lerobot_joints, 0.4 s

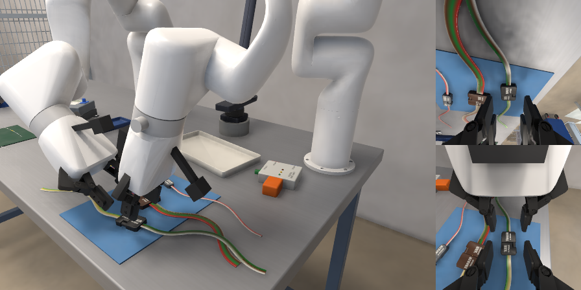R joints 16 37 15 104 66 42 -124, 529 77 67, -12 76 -64, 99 15 0, 49. L joints -22 21 41 130 8 27 108, 519 141 67, 5 -31 -95, 99 15 0, 49. Camera 809 504 356, -75 -53 -39, -58 82 0
{"right_j1.pos": 16.3, "right_j2.pos": 37.2, "right_j3.pos": 15.5, "right_j4.pos": 104.5, "right_j5.pos": 65.5, "right_j6.pos": 41.7, "right_j7.pos": -123.5, "right_grip.pos": 55, "left_j1.pos": -22.4, "left_j2.pos": 20.5, "left_j3.pos": 40.5, "left_j4.pos": 130.1, "left_j5.pos": 7.5, "left_j6.pos": 26.6, "left_j7.pos": 107.7, "left_grip.pos": 55}

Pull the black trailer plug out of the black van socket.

{"right_j1.pos": 17.0, "right_j2.pos": 41.6, "right_j3.pos": 15.9, "right_j4.pos": 102.5, "right_j5.pos": 67.1, "right_j6.pos": 39.6, "right_j7.pos": -126.3, "right_grip.pos": 55, "left_j1.pos": -18.6, "left_j2.pos": 25.4, "left_j3.pos": 36.9, "left_j4.pos": 129.8, "left_j5.pos": 4.6, "left_j6.pos": 22.1, "left_j7.pos": 109.3, "left_grip.pos": 55}
